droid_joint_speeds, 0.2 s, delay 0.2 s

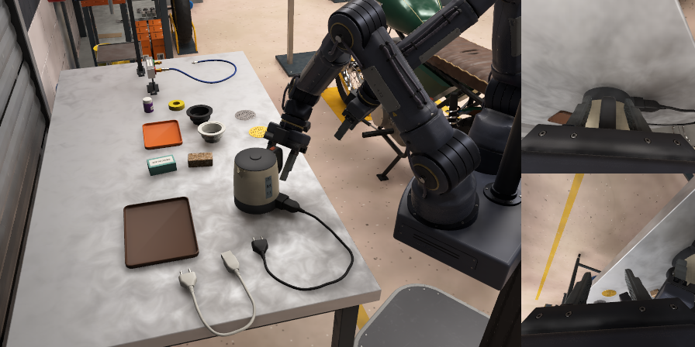R joints -77 41 -28 109 -25 34 69, 372 99 975, 45 3 -89, -7 100 0, 55. L joints -12 41 -8 103 -58 64 140, 459 293 901, -3 59 -81, -100 -6 0, 54. Torso joints 513. Camera -242 1110 1661, 55 -60 -58, -74 -67 -2

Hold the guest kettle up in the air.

[0.00, 0.00, 0.00, 0.00, 0.00, 0.00, 0.00, 0.50, 0.00, 0.00, 0.00, 0.00, 0.00, 0.00, -0.01, 1.00, 0.000]
